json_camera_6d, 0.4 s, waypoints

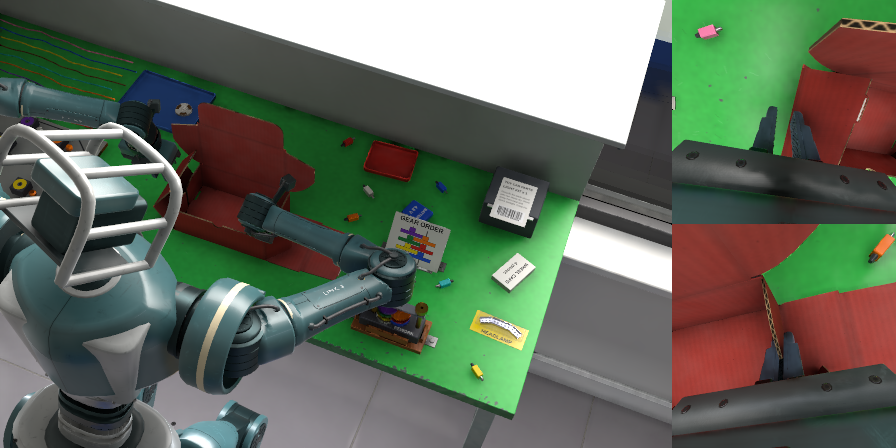R -120 5 1838, 15 13 98, 94 30 -18, 2. L -370 -108 1819, 7 43 90, 93 29 -21, 19. Base. Camera 1511, 3 -59 -81
{"right": {"position": [-0.120, 0.005, 1.838], "rotation": [0.320, -0.944, 0.077, 0.935, 0.302, -0.185], "gripper": 0.002}, "left": {"position": [-0.370, -0.108, 1.819], "rotation": [0.356, -0.854, 0.379, 0.932, 0.295, -0.211], "gripper": 0.019}, "base": [0.000, 0.000, 0.000]}

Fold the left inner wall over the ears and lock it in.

{"right": {"position": [-0.119, 0.011, 1.846], "rotation": [0.318, -0.946, 0.063, 0.935, 0.302, -0.184], "gripper": 0.000}, "left": {"position": [-0.324, -0.100, 1.807], "rotation": [0.351, -0.867, 0.352, 0.935, 0.305, -0.182], "gripper": 0.038}, "base": [0.000, 0.000, 0.000]}
